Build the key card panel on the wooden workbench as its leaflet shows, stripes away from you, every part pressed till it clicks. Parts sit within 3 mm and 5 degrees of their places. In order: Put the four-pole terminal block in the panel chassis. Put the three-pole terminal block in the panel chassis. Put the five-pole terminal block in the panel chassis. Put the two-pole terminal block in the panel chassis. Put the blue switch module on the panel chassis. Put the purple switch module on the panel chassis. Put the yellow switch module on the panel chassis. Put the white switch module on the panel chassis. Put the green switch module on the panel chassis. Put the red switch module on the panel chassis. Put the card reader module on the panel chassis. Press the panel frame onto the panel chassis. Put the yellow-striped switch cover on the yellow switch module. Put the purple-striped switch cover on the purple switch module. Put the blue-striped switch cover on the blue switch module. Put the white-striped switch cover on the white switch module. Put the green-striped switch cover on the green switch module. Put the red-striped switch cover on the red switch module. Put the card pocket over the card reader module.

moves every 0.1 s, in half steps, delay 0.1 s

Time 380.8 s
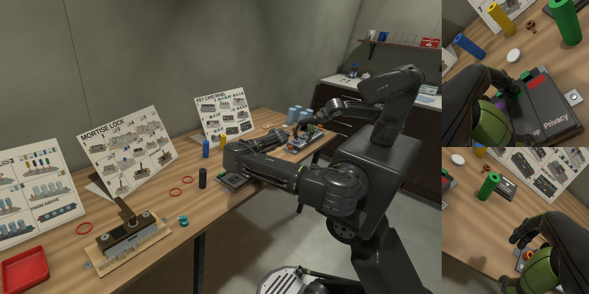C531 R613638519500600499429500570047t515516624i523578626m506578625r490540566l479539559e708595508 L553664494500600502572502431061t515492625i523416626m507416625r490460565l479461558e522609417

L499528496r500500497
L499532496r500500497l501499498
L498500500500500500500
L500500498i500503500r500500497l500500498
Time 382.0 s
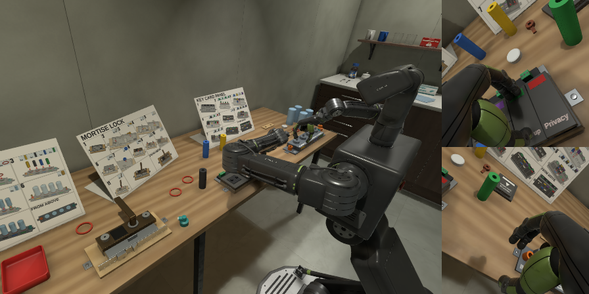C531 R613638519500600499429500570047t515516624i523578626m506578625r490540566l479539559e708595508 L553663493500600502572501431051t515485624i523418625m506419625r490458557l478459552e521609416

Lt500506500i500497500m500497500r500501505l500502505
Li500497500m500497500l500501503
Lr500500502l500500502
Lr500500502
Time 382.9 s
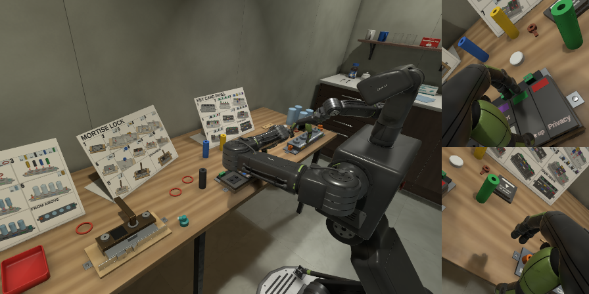C531 R608639523500600499428500570077t514501624i523593626m506593625r490540566l479539559e701590512 L552658493500600502572501430060t515491624i523415625m506416625r490459565l478460558e520606415

R422514548502498500500 L453482440
R419512551e420464530 L445488430e457488429
R419512551502498502500e417470525 L444490424498500500500e459486420
R421512553e417478521 L443490422e462490414
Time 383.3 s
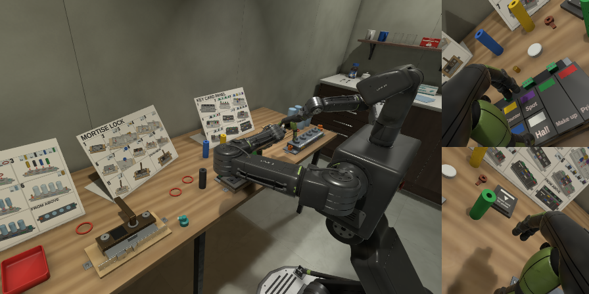C531 R591642534501600499427501568081t514499624i523595626m506595625r490540566l479539559e683583519 L542655480500600502572501431060t515491624i523415625m506416625r490460566l479460559e510604399

R421514553500498502500e416488517 L442492424e467494409
R421514553e413496514 L442492424e475494405
R419514553502498502500e412502510 L447494429498500498500e483494407
R419514553502496502500e409506506 L455494438
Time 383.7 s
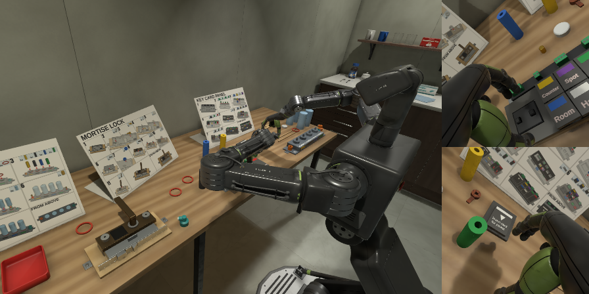C531 R573646546500600499426501567081t514499624i523595626m506595625r490540566l479539559e664581523 L529654463500600501572501431060t515491624i523415625m506416625r490460566l479460559e504602379

R421520553 L466494454
R423524552502498502500 L475494468
R433532544 L486496482
R450538535502498502500
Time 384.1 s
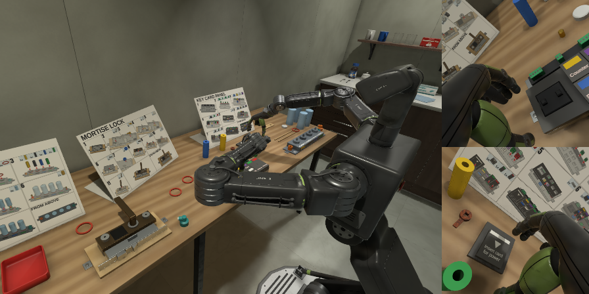C531 R555652557501600499424501565081t514499624i523595626m506595625r490540566l479539559e645586523 L522653454500600500572500431060t515491624i523415625m506416625r490460566l479460559e503602369

R473538520
R493534507
R502518502
hold
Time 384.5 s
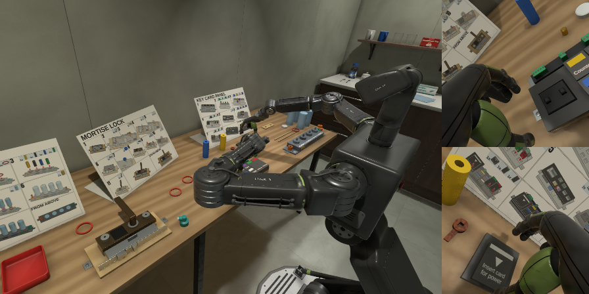C531 R550660561500600499424501565081t514499624i523595626m506595625r490540566l479539559e640592522 L522653454500600500572500431060t515491624i523415625m506416625r490460566l479460559e503602369

L502498498
hold
hold
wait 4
R502508498
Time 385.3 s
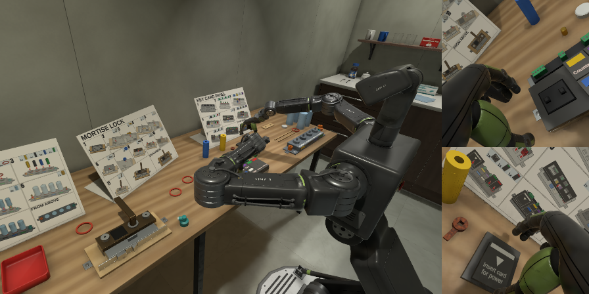C531 R550660561500600500424500565081t514499624i523595626m506595625r490540566l479539559e640592522 L522653454500600500572500431060t515491624i523415625m506416625r490460566l479460559e503602369

R501522496
R501532496e487512498
R502534498
R504532497
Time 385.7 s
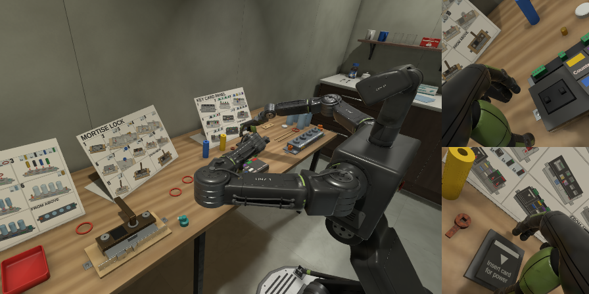C531 R550666561500600500424500565081t514499624i523595626m506595625r490540566l479539559e638594522 L522653454500600500572500431060t515491624i523415625m506416625r490460566l479460559e503602369

R502528498
R502522498
R502514498
hold
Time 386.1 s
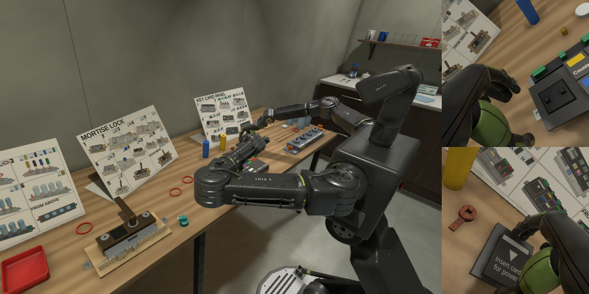C531 R550672561500600500424500565081t514499624i523595626m506595625r490540566l479539559e638597522 L522653454500600500572500431060t515491624i523415625m506416625r490460566l479460559e503602369

hold
Rt501507500i500495500m500494500
Rt501513500i500489500m500488500
Ri500489500m500489500
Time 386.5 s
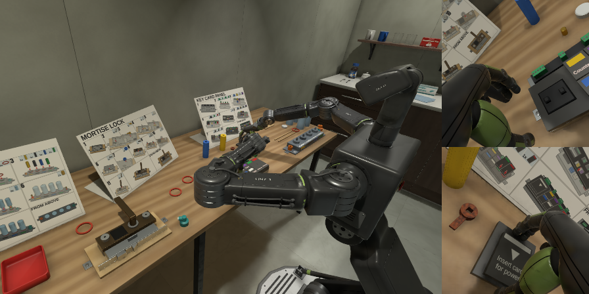C531 R550672561500600500424500565074t515502624i523592626m506592625r490540566l479539559e638597522 L522653454500600500572500431060t515491624i523415625m506416625r490460566l479460559e503602369

Rt500505500i500497500m500495500
Rt500506500i500501500m500499499
Rt500515500i500496500m500495499r500501498l500500498
Rt501523499i499491500m500490499r500500497l501500497
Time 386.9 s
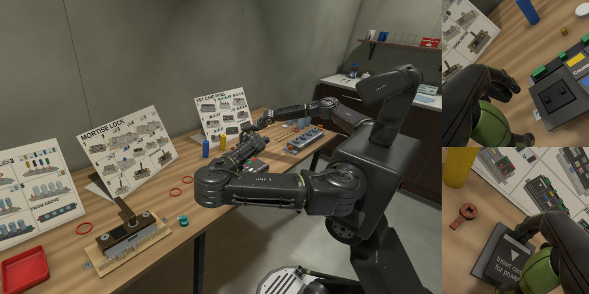C531 R550672561500600500424500565066t515507624i524588626m506588625r490540566l479539559e638597522 L522653454500600500572500431060t515491624i523415625m506416625r490460566l479460559e503602369

Rt501522498i499489500m500488499r500500497
Rt501522497i499488499m500487498r500500497l501501497
Rr500500497
Rr500500497l500500498
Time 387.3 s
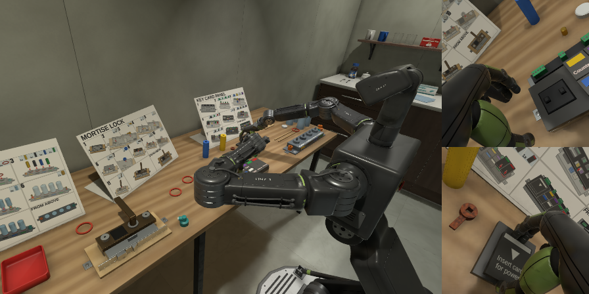C531 R550672561500600500424500565063t515508624i523587625m507587625r490540562l479540555e638597522 L522653454500600500572500431060t515491624i523415625m506416625r490460566l479460559e503602369

Rr500500497l500500498
hold
R502496498i500490500r500501497l500501498 L501498496
R502482498 L496492482
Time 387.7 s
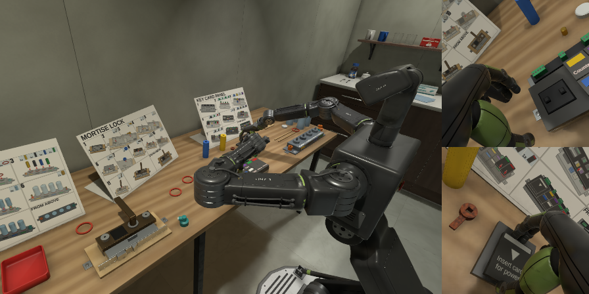C531 R550672561500600500424500565063t515508624i524587625m507587625r491540558l479540553e638597522 L522653454500600500572500431060t515491624i523415625m506416625r490460566l479460559e503602369

R500464498 L490486463
R493448487r499501499l500501499 L482478442
R486442472502502500500e497462495 L477472427500502500500
R469454447 L475470417
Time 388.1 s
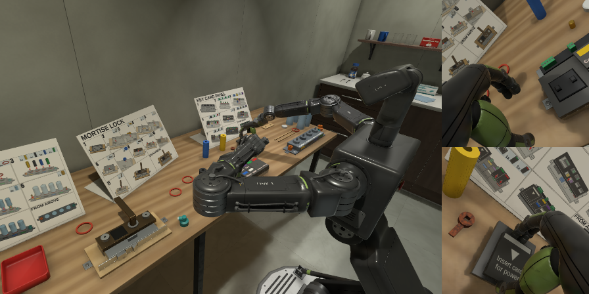C531 R549663559500600500424500565063t515508624i524587625m507587625r490541557l478542551e638591522 L518649443500600500572500430060t515491624i523415625m506416625r490460566l479460559e504600355

R454470422r500502499 L474470413
R448480413500502500500 L474468413
R446482413e449480478 L475468415
R449484410e446480474 L478472423
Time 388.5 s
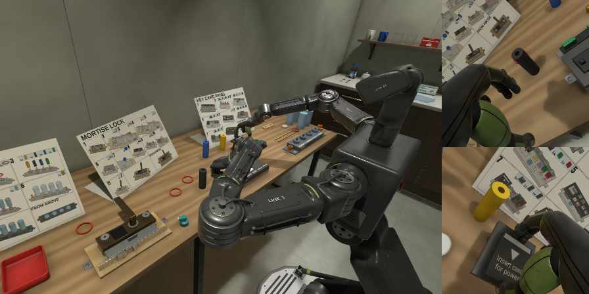C531 R537658541500600501425499566063t515508624i524587625m507587625r490543556l478542551e630586518 L512642424500600500571500430060t515491624i523415625m506416625r490460566l479460559e512598331

R453484410500502500500e450484473 L481474435
R461486406e452486473 L486480452
R466484403e455480470 L491486467
R476484403500502500500 L497492484
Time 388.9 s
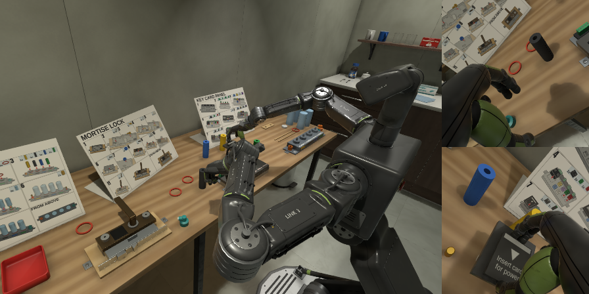C531 R528655520500600501426499567063t515508624i524587625m507587625r490543556l478542551e619582512 L508638412500600500571500430060t515491624i523415625m506416625r490460566l479460559e520598319

R482484402
R492484400500502500500t502523498i499489500
R500484398
R506484399500502500500e469476466 L504498499
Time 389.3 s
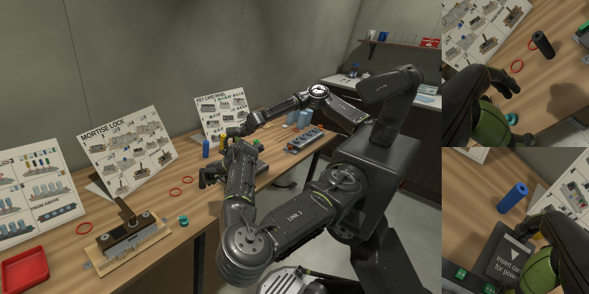C531 R525652497500600501427499568063t516508624i524587625m507587625r490543556l478542551e612579506 L508638412500600500571500430060t515491624i523415625m506416625r490460566l479460559e520598318

R512486398e468476464
R514488397498502498500e468482464
R514494399e465486460
R513510414
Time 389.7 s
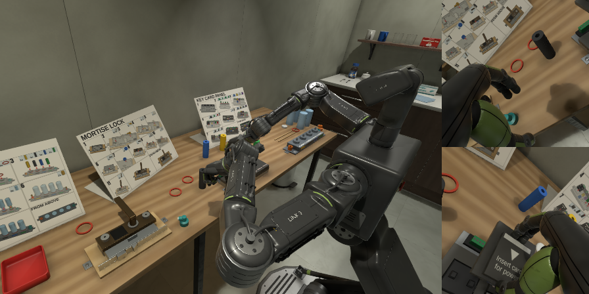C531 R527650474500600500428500569063t516508625i524587625m507587625r490543556l478542551e605574498 L508638411500600500571500430060t515491624i523415625m506416625r490460566l479460559e520598318

R510524431500502500500
R509532462
R505534487e487530498
R504520499e495524503
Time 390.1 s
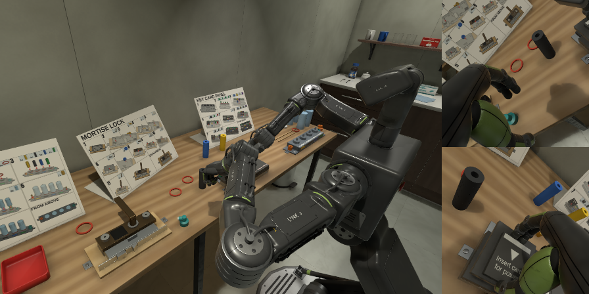C531 R528657465500600501429500570063t516508625i524587625m507587625r490543556l478542551e600578494 L508638411500600500571500430060t515491624i523415625m506416625r490460566l479460559e520598319

R502504502
hold
hold
hold
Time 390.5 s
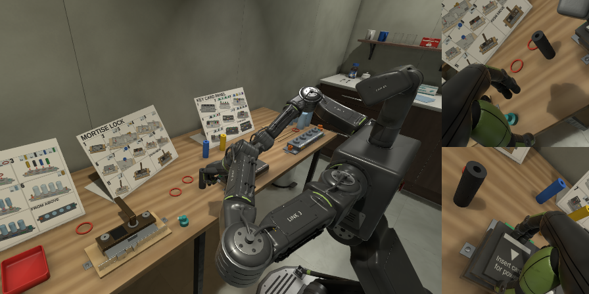C531 R528658465500600500429500570063t516508625i524587625m507587625r490543556l478542551e600579494 L508638411500600500571500430060t515491624i523415625m506416625r490460566l479460559e520598318

hold
L504498501
R502498502 L505498503
hold
R504498501
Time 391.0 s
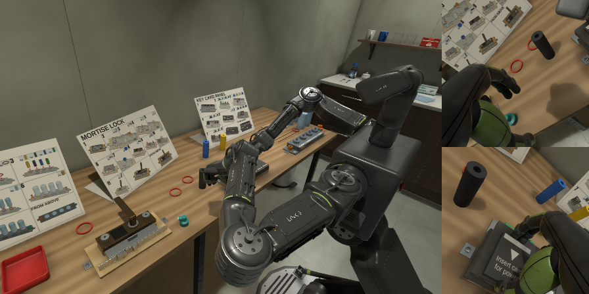C531 R528658465500600500429500570063t516508625i524587625m507587625r490543556l478542551e600579494 L508638412500600500571500430060t515491624i523415625m506416625r490460566l479460559e520598319

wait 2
R502500500
R500504500498498498500
R502506500497498496500
R502506500
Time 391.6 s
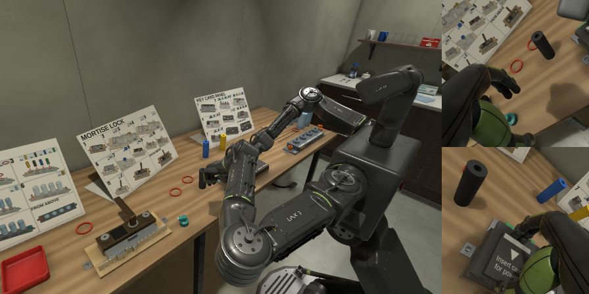C531 R528659465501600499428501569063t516508625i524587625m507587625r490543556l478542551e600580495 L508638412500600500571500430060t515491624i523415625m506416625r490460566l479460559e520598319

R502508500
R502508502
R504508501
R504508499
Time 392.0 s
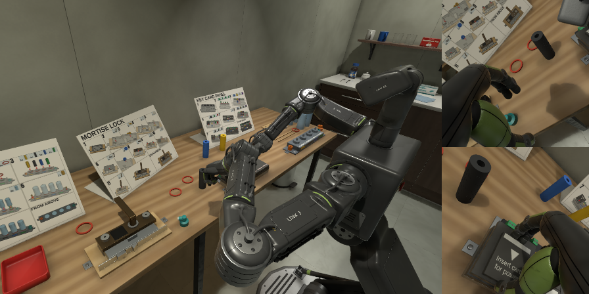C531 R528661465502600499428502569063t516508625i524587625m507587625r490543556l478542551e599582495 L508638412500600500571500430060t515491624i523415625m506416625r490460566l479460559e520598319

R502510500
R502510500e499516504
R502508500e499522506
R502512500e499524506
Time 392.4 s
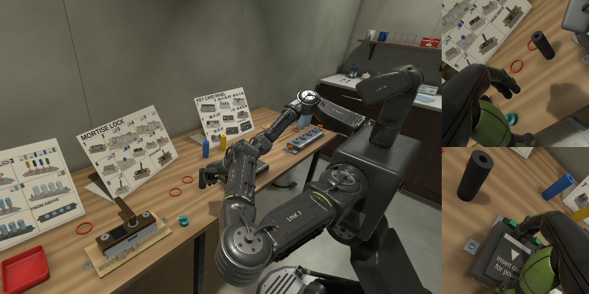C531 R528663465502600499428502569063t516508625i524587625m507587625r490543556l478542551e599584496 L508638412500600500571500430060t515491624i523415625m506416625r490460566l479460559e520598319

R504516499e499522504
R504520501i499490500m499489499
R504522501
R504526501 L500498502
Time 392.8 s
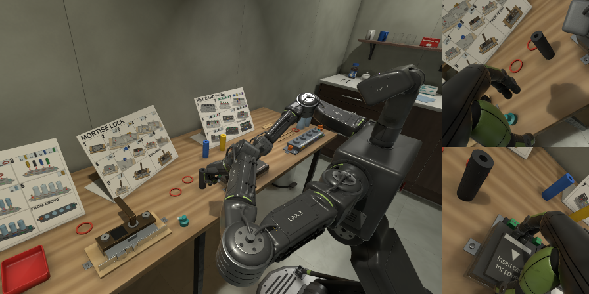C531 R528664465500600500428501570063t515508625i523586625m506586625r490543556l478542551e599587496 L509638412500600500571500430060t515491624i523415625m506416625r490460566l479460559e520598319

R504532501
R500500502500500498500
R502498502
R500502502498500498500
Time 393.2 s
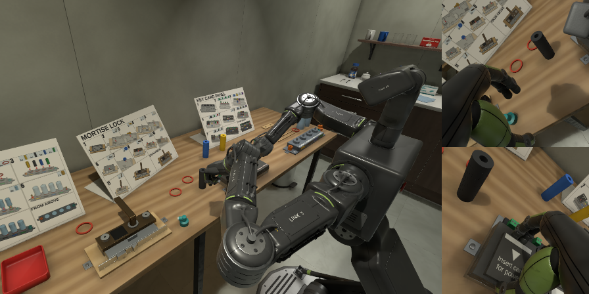C531 R528663465500600500428500569064t515508625i523586626m506586625r490543556l478542551e599587496 L508638412500600500571500430060t515491624i523415625m506416625r490460566l479460559e520598319

hold
hold
hold
R504498499500500498500
